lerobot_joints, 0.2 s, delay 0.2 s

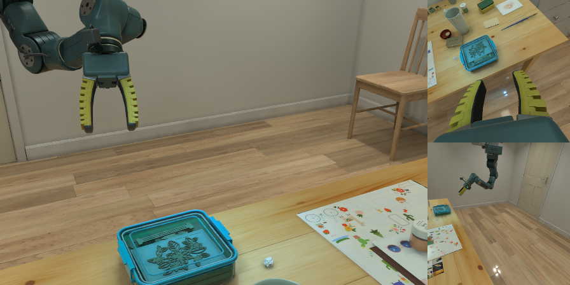R joints -55 -33 59 89 -29 -85 -141, 358 220 175, 65 9 -76, 17 -98 3, 57. Torso joints 364. Base. Camera 1062 352 448, -91 6 -40, 7 100 0
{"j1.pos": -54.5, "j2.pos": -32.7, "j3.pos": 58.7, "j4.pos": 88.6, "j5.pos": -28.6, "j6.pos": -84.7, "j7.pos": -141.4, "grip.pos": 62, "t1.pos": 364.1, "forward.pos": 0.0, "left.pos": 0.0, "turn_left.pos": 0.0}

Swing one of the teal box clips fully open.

{"j1.pos": -48.1, "j2.pos": -17.8, "j3.pos": 52.6, "j4.pos": 73.6, "j5.pos": -28.2, "j6.pos": -68.7, "j7.pos": -145.9, "grip.pos": 31, "t1.pos": 364.1, "forward.pos": -0.1, "left.pos": 0.1, "turn_left.pos": 0.0}
